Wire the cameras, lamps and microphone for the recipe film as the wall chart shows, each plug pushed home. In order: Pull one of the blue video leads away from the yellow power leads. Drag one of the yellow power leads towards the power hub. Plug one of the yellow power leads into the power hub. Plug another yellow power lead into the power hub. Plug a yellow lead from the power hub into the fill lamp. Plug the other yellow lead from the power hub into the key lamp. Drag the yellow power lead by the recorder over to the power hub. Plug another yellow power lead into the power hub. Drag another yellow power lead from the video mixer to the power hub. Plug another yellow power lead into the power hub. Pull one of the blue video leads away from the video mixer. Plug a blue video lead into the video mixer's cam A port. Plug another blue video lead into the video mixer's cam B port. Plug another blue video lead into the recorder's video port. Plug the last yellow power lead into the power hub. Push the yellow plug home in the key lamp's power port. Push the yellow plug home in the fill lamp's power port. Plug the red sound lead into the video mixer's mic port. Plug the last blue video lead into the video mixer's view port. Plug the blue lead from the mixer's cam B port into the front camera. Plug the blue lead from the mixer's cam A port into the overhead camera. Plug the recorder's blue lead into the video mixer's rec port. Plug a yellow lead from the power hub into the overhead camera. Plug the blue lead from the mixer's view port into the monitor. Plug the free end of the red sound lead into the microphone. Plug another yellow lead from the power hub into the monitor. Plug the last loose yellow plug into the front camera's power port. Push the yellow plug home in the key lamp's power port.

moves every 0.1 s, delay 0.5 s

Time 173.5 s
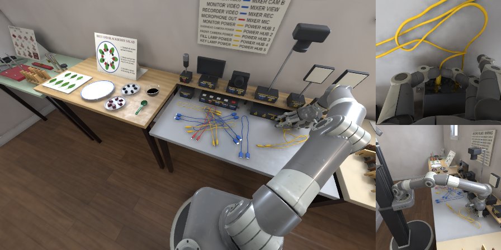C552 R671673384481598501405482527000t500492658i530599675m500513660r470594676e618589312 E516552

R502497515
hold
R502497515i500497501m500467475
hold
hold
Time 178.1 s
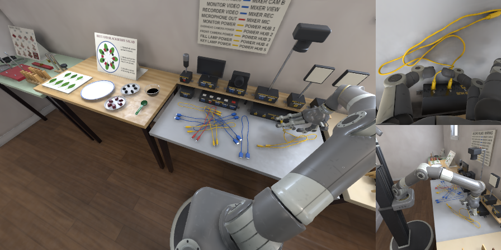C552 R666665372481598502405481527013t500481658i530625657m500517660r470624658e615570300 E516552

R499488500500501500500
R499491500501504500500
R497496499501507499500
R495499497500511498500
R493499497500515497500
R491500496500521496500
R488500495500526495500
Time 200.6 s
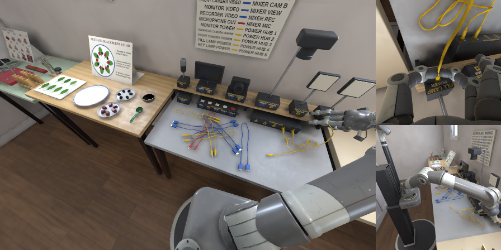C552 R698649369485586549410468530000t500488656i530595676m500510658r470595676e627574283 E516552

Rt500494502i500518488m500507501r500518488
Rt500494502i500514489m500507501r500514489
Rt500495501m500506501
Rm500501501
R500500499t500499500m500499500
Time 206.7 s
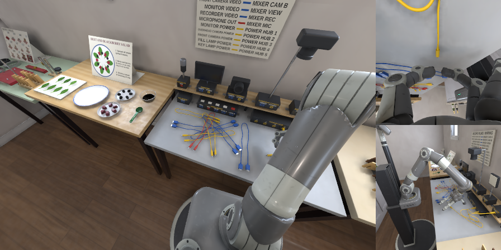C552 R621660336454588487510490401012t500481658i530625657m500517660r470625657e579547307 E516552

R499518498
R499523498
R499524499
R500522500
R500520500501501499500
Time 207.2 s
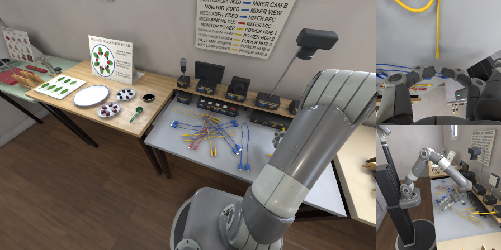C552 R621662336454588487510490401012t500481658i530625657m500517660r470625657e579548307 E516552

R500514499
R500507500
hold
hold
Rt500503502m500495500
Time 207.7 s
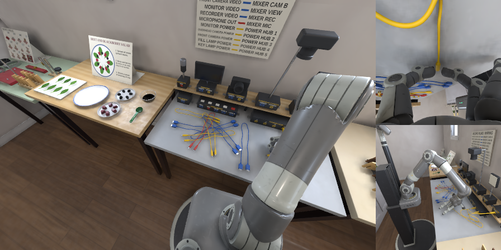C552 R621674336454588487510490401012t500481658i530625657m500517660r470625657e582552312 E516552

hold
Rm500495500
R500503498t500498501m500499499
Rt500500499i500498502m500495497r500498502
Rt500501500i500496504m500494497r500496504
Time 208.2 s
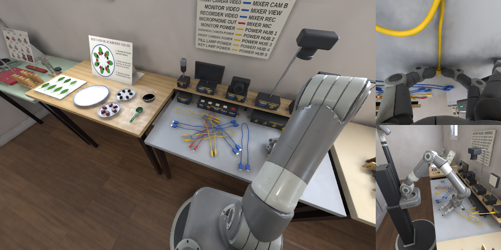C552 R621677336454588488509491401011t500483656i530625657m500517660r470625657e582554313 E516552

R500500499t500502500i500495504r500495504
R500496499i500495504r500495504
R500490499t500503499i500498502r500498502
R500484500t500505498i500496503m500494497r500497503
R500483500i500494504r500495504
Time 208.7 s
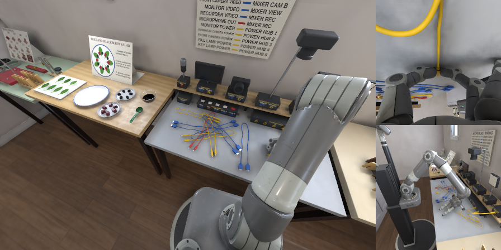C552 R621677336455588488509491401006t500484656i530624657m500513660r470624657e582553313 E516552

R500487500t500506497i500496503m500493496r500497502
R500492500i500494504m500492496r500498501
Rt500507496i500493505m500491495r500497502
Rm500490495r500493505
Ri500493504m500489495r500492505
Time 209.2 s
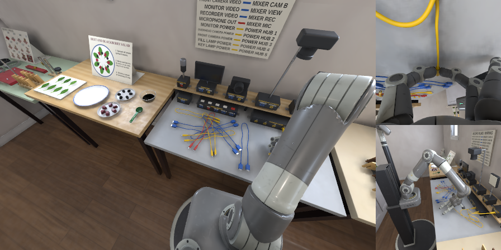C552 R621672336455588488509491401005t500484658i530618662m500512660r470619662e581552311 E516552

hold
R500495500t500509495i500495503m500488493r500495503
R500488500i500496503m500487493r500494504
R500475500t500510494i500495503m500486492r500493504
R500459499
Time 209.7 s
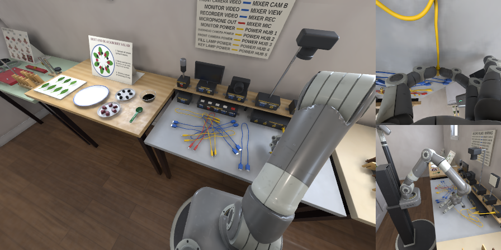C552 R621669335455588488509491401004t500484658i530609669m500512660r470612667e580550309 E516552

R499450499500499500500t500511494m500484491
R499448499499498500500t500511493i500498501r500498501
R500457499499495499500t500512493i500500499m500483490r500499500
R500472499500492498500i500502499m500482489r500501499
R500485499501489496500t500512492i500504498m500481489r500503498
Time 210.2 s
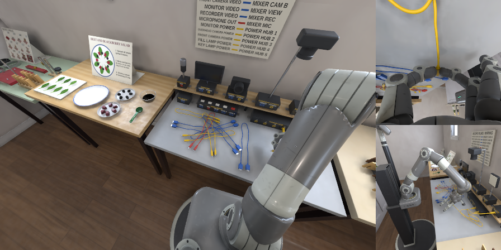C552 R621661335455588488509491401004t500484658i530602673m500512661r470602673e578547307 E516552

R502494500503485493500t500513492m500481488r500504498
R503499501504480491500i500501500m500480488r500501500
R504500502505475490500t500514491i500499501m500479487
R506499504506471490500
R507499504507467491500t500514490i500499500m500478486r500501500
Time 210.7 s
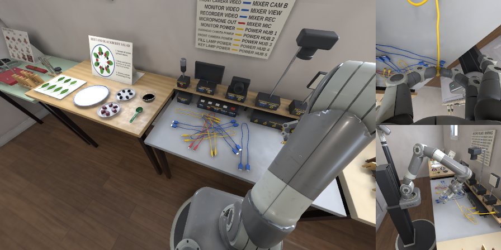C552 R621638335461591484520491402004t500485658i530602673m500512661r470601673e571538296 E516552

R509499505509464493500t500515490i500501499m500477485r500501499
R510499506510461495500
R511499507510460496500t500516489i500501499m500476484
R511500508510459498500
R512500508508458500500i500499500m500475483
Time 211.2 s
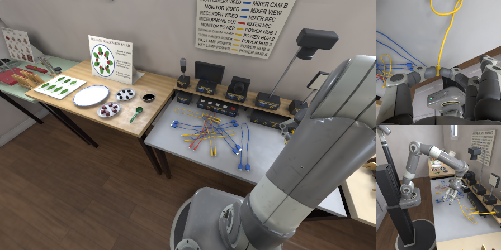C552 R624638336487597481564494423004t500485658i530602673m500512661r470602673e564534289 E516552

R514499509505459501500t500517488m500474482r500499501
R515500512503458501500
R515500513501458500500t500518487i500499501m500473481r500498501
R515500513501458500500
R514500513501458500500i500498501m500472480r500498501
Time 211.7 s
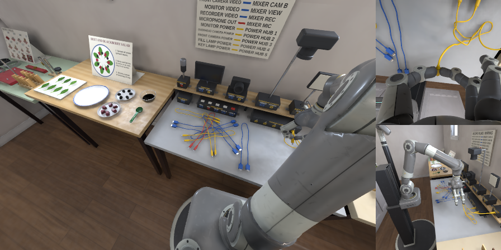C552 R630638340501600494599498483004t500485658i530603672m500512661r470603672e563531282 E516552

R515500514500458499500
R515500516500458498500t500519486i500497501m500471479r500498501
R516500517501458497500
R517500517502458495500t500520485i500498501m500470478r500497501
R516500517503459493500
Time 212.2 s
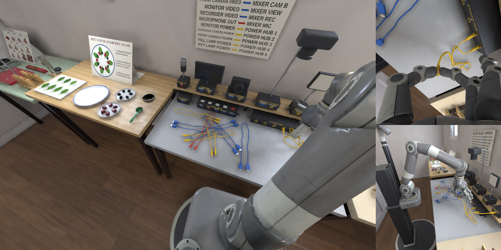C552 R638638347502600499579499561004t500485658i530602673m500512661r470601673e568533285 E516552

R516500519506459492500t500521484i500498501m500468476r500498501
R516499519508459493500
R517500517510461494500i500498501r500498501
R517500516511464495500
R516500515512467496500
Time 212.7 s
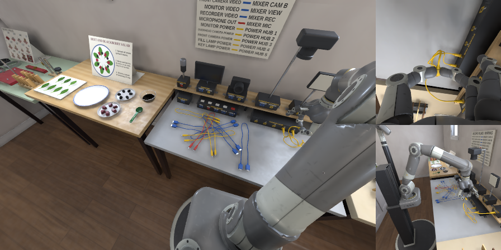C552 R647638356507600504509496599004t500485658i530598674m500512661r470598674e575536289 E516552

R514500514513471498500i500498501r500499501
R512500513512475500500
R511501512512480501500
R509503510511484502500
R507509507510489502500
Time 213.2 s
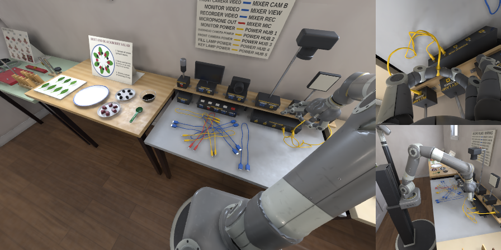C552 R656638367508596526438484577004t500485658i530596675m500512661r470596675e583537285 E516552

R505518505508493502500
R502522503505496501500
R501520502t500519486i500498501m500471480r500497501
R500513500501499500500t500516488i500493503m500476484r500494502
R500505500t500513491i500492503m500481489
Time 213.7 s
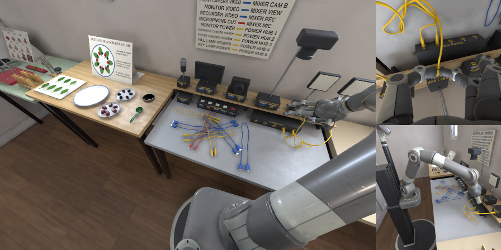C552 R662639374492588546413471541004t500485658i530595676m500512661r470595676e597543281 E516552

Rt500511492i500496502m500484491
Ri500502499r500501500
Ri500505498r500503499
R500499501
R501499503
